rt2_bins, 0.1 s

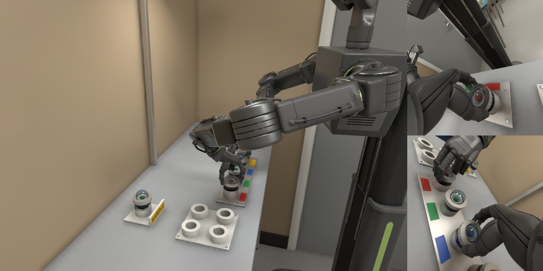R 367 -101 68, 0 1 -100, 91 42 1, 51, tips 13 7 104, 20 70 106, 5 70 105, -8 35 48, -18 35 43. L 393 77 67, 0 0 -100, 87 49 0, 51, tips 13 -8 104, 20 -71 105, 5 -71 105, -9 -35 47, -18 -35 43. Base. Camera 376 892 547, 13 -92 -37, -99 -14 1

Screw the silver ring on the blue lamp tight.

0 129 128 129 127 128 151 136 128 124 128 128 130 128 128 130 128 128 128 128 128 128 128 128 128 129 128 128 150 136 128 132 128 128 126 128 128 126 128 128 128 128 128 128 128 128 128 128
